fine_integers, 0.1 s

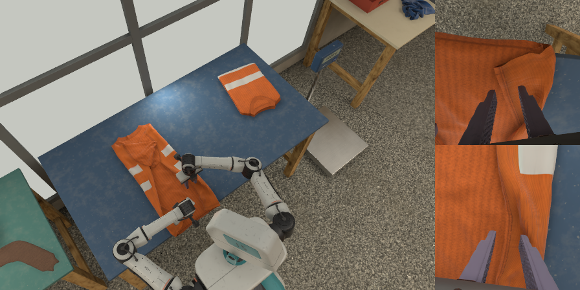R 529 -86 40, 0 0 -100, 2 -100 0, 39. L 430 66 43, 30 9 -95, -28 96 0, 36. Base. Camera -85 249 1684, 38 -31 -87, -59 -80 3
52882,-8568,4031,31408,267,9,3904,42957,6571,4279,-4053,28006,659,3632,0,0,0

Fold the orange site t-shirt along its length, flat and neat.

52889,-8628,3700,31413,270,26,3904,42969,6673,3979,-3931,28021,640,3632,-1,1,0
